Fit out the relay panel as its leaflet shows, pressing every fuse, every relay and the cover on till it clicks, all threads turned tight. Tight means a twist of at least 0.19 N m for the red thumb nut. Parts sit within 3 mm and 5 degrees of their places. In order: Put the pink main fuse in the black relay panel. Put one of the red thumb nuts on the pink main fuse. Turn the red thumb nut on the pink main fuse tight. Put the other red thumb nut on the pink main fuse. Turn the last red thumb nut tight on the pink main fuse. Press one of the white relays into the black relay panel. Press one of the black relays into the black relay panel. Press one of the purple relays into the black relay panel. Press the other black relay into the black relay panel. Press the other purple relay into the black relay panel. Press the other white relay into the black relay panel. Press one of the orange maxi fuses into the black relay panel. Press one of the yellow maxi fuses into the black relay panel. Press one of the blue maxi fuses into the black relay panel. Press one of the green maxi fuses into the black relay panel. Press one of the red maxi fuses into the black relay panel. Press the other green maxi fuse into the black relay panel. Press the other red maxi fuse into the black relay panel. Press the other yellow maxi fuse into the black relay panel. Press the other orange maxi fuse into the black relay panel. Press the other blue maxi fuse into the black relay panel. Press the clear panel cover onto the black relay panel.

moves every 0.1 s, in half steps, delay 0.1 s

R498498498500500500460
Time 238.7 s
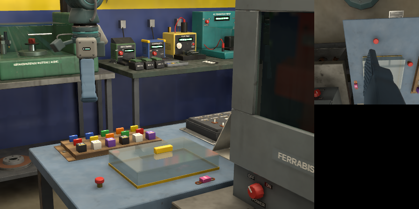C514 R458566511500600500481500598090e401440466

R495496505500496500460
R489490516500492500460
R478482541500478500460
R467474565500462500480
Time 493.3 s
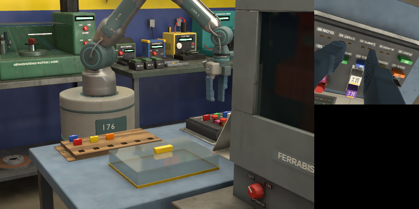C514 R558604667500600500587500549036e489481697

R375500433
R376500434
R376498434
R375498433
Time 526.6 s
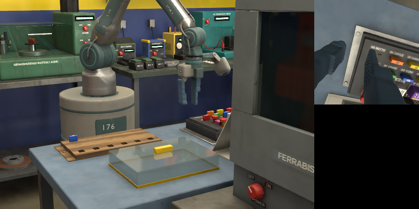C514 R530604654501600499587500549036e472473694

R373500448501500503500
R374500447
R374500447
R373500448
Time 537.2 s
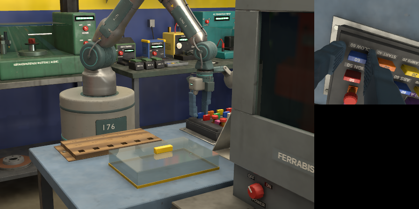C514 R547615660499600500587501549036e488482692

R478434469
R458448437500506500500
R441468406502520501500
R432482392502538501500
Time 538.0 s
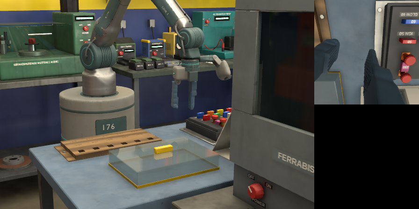C514 R528602628500600500599500510046e474480680

R501498365499576502500
R525498367498578499500
R554498377498576499500
R577496392498574499500
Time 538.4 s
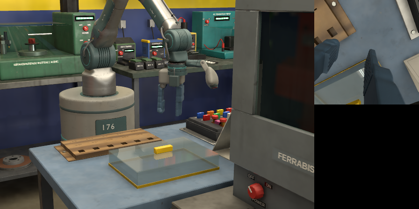C514 R516602603500600501591500458046e471487666

R598496409498568499500
R610498424497562498500
R619502441498554496500
R619508457499544497500
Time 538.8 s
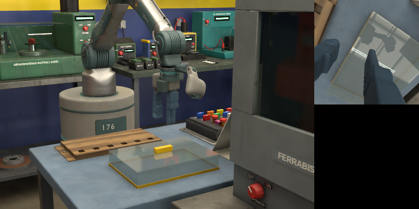C514 R511601576500600501562501422046e471501650

R604518474499526497500
R581528486499510497500
R549530495
R522526498
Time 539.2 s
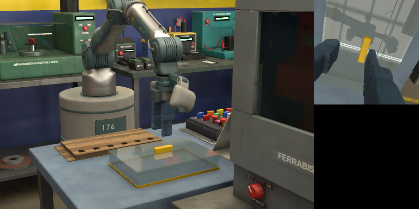C514 R509606556499600501549501413046e471518639

R504514500
R498504499501500498500
R497498501
hold
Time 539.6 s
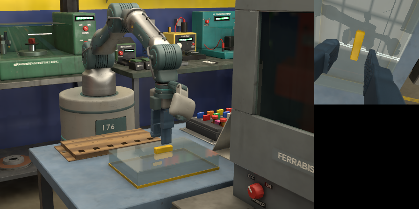C514 R509609554500600500549500413046e471519638

hold
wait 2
R495498501
hold
hold
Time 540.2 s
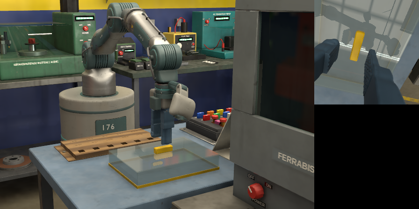C514 R509609554500600500549500413046e471519638

hold
R489506499500500500489
R481516496500502500484
R480530495
R484536496
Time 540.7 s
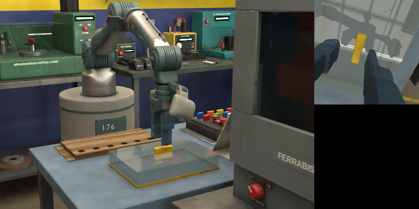C514 R509611556500600500548500412031e471518639

R490534497
R497524498
R498512499
hold
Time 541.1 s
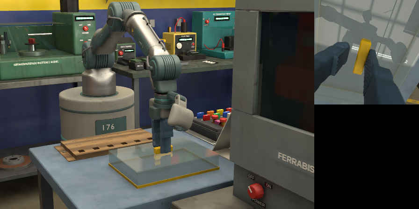C514 R508618558500600500548500412030e471519638

hold
R498502499500500500470
hold
hold
hold
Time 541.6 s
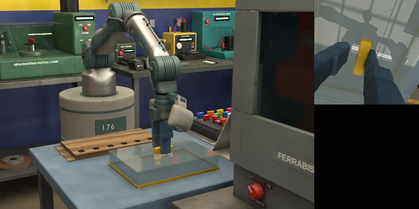C514 R508618558500600500548500412024e471519638

hold
R496502500500500500500
R496500500
R496492500
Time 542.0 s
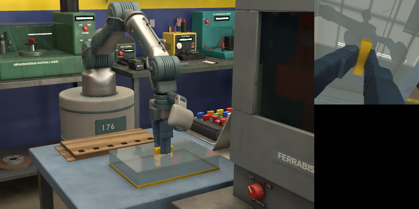C514 R508618557500600499549499413015e471518639

R497478498
R497452498
R498428499
R497420501
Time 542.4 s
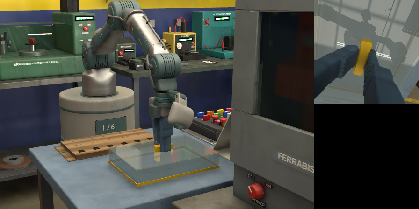C514 R508612557500600500548500413015e471515640

R497430501
R497450501
R498468499
hold
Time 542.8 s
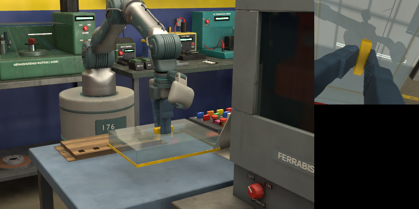C514 R508600558500600500548500413015e470512642

hold
hold
R492482498
R481468496
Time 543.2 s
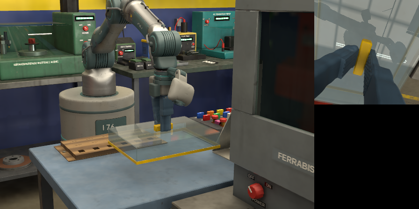C514 R508599558500600500548500413015e470511642

R450458490
R418462483
R388470482
R373482488
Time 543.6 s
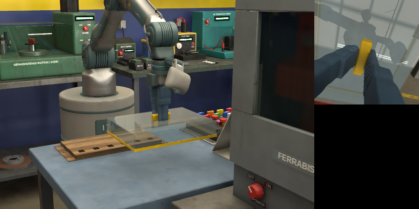C514 R506592572500600499548499413015e466495653

R371494512
R375496537
R384496565
R393496582
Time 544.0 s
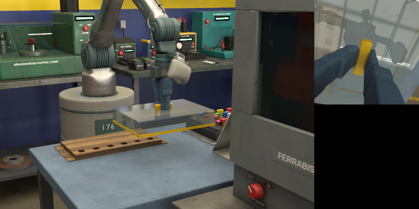C514 R512592597500600499548499412015e467483669

R404496595
R412498602
R416496604
R416496604
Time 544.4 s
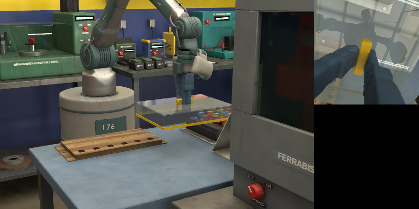C514 R532592615499600499548500412015e476482677

R414496603502498501500
R412498602
R411496599
R409496595
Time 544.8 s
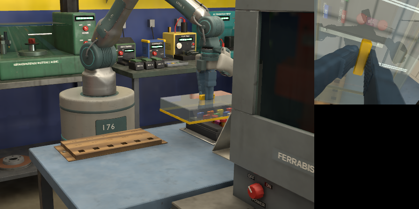C514 R553592632500600499549500413015e485484683

R407502590
R409510584
R425526568
R445540547
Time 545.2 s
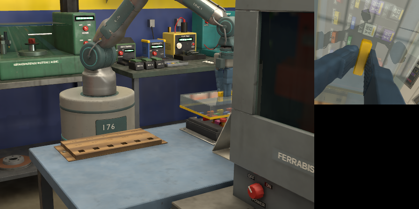C514 R570595650499600499549500413015e495488690

R473540524
R489528507
R498512499
hold
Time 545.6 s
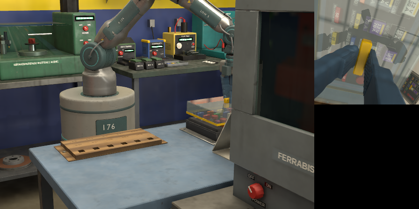C514 R574602654500600500549500413015e499491690

R499496497
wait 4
R501494494
hold
hold
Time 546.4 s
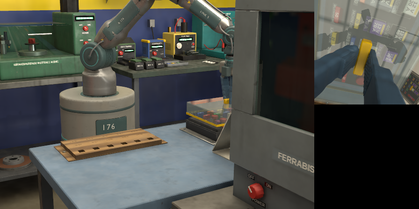C514 R574602653500600500549500413015e498491690

hold
hold
R498500499
R497504498500498500500
R494508499
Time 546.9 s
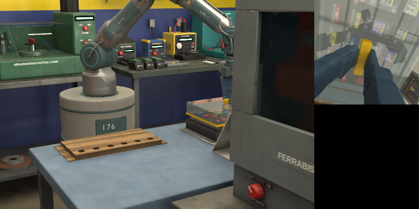C514 R574603654500600500549500413015e499491690

R496506500
R497506498
R499506497
R499508497
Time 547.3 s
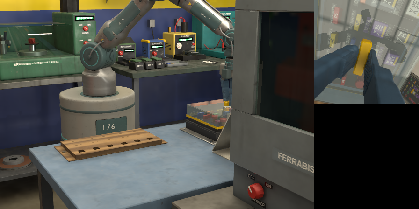C514 R574605654500600500550500413015e500492690

R499508497
R499508497
R498508496
R498510496
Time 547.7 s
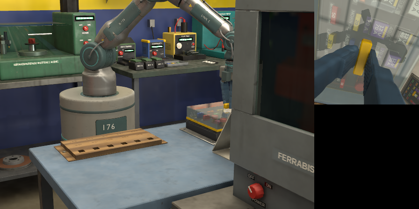C514 R574607654500600500550500413015e501493689

R498510496
R499514497
R499518497
R499522497
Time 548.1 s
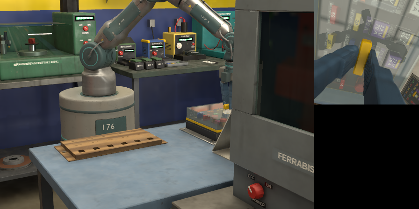C514 R574607654500600499550499413015e501494689

R499524497
R498522499
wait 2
R499508497
R499500497500500500515
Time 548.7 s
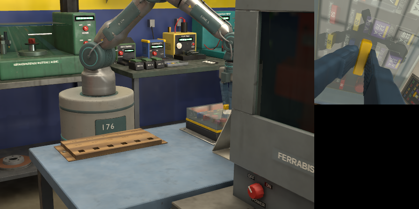C514 R574608654500600500550499413015e501494689

R499496497
hold
hold
hold
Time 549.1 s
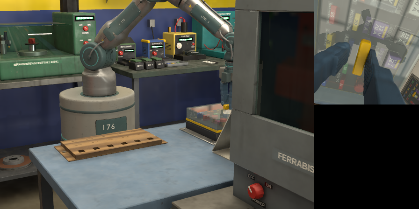C514 R574608654500600499550499413030e501493689

hold
hold
R502490497
R504484498
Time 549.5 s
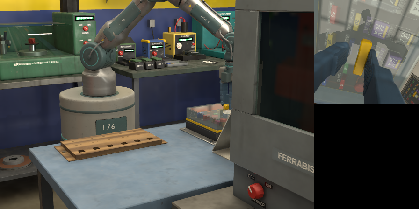C514 R574607654500600500550500413030e500493689

R503476499
R501472498500500500504
R499454497
R497434494500500500508
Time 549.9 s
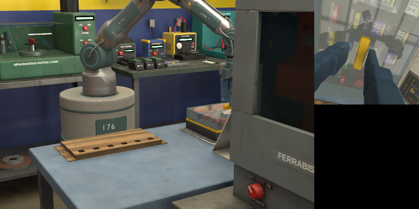C514 R574602653500600500550500413031e499491690

R491414483
R485408471500500500504
R478412458
R475422451
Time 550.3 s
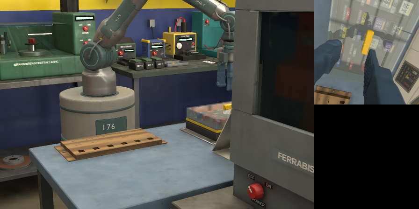C514 R569584656501600499550499413042e490483695

R476438454
R480450463500500500503
R487466474
R492478482
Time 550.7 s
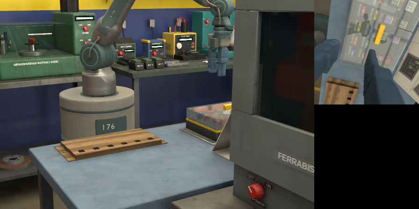C514 R562574660501600499550499413045e481476699

hold
R499494495
hold
hold
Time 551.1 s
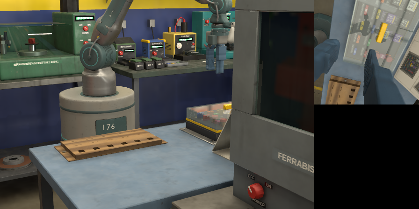C514 R561573660501600499550499413045e480475699

hold
hold
hold
hold
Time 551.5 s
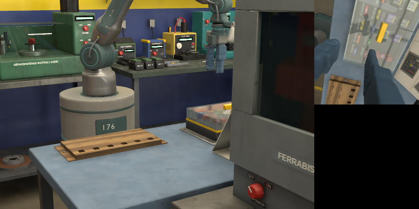C514 R561573660501600499550499413045e480475699

hold
hold
hold
hold
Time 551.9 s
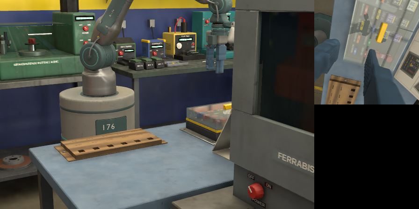C514 R561573660501600499550499413045e480475699

done
